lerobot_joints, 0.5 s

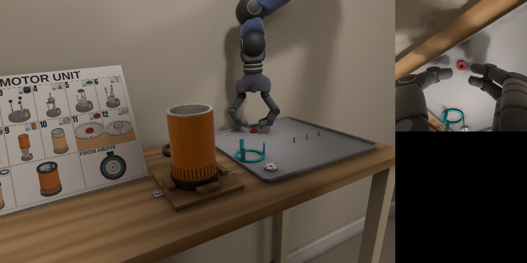R joints 89 57 -123 109 -59 -11 -76, 623 -405 29, -1 0 -100, -82 -57 1, 32, tips 0 -28 159, 15 27 160, -15 26 160. Torso joints 899. Base. Camera 163 308 307, 68 -66 -32, -71 -70 -7
{"j1.pos": 88.9, "j2.pos": 56.6, "j3.pos": -122.6, "j4.pos": 108.7, "j5.pos": -58.7, "j6.pos": -10.6, "j7.pos": -75.6, "grip.pos": 21, "thumb_x.pos": 0.0, "thumb_y.pos": -28.1, "thumb_z.pos": 158.8, "index_x.pos": 15.2, "index_y.pos": 26.9, "index_z.pos": 159.8, "middle_x.pos": -15.2, "middle_y.pos": 26.4, "middle_z.pos": 160.3, "t1.pos": 899.3, "forward.pos": 0.0, "left.pos": 0.0, "turn_left.pos": 0.0}

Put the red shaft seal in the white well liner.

{"j1.pos": 85.5, "j2.pos": 56.4, "j3.pos": -121.2, "j4.pos": 107.3, "j5.pos": -57.4, "j6.pos": -12.3, "j7.pos": -76.8, "grip.pos": 21, "thumb_x.pos": 0.0, "thumb_y.pos": -28.0, "thumb_z.pos": 158.9, "index_x.pos": 15.2, "index_y.pos": 27.0, "index_z.pos": 159.7, "middle_x.pos": -15.2, "middle_y.pos": 26.7, "middle_z.pos": 160.4, "t1.pos": 900.3, "forward.pos": 0.0, "left.pos": 0.0, "turn_left.pos": 0.0}
